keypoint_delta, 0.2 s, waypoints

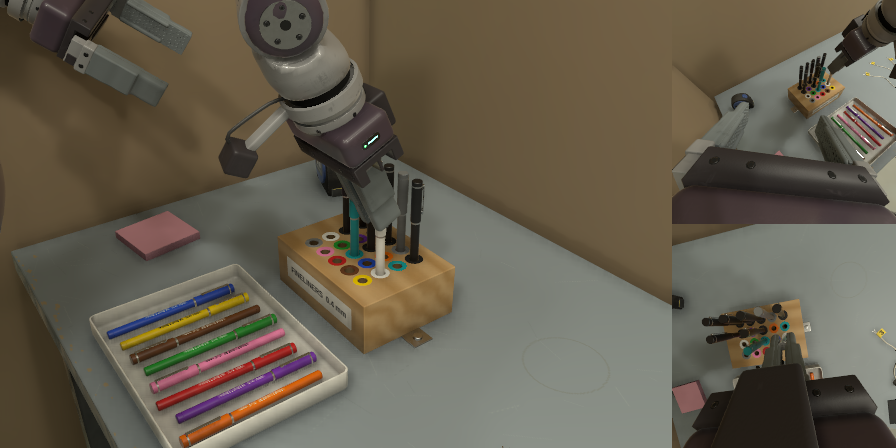R 34 321 584, 34 91 24, 57 0 -82, 9. L -183 219 724, 83 56 5, -9 22 -97, 94. Camera 1304, -1 50 87, 100 2 0

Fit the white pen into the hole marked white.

R500501500494499509506499491 L500500500
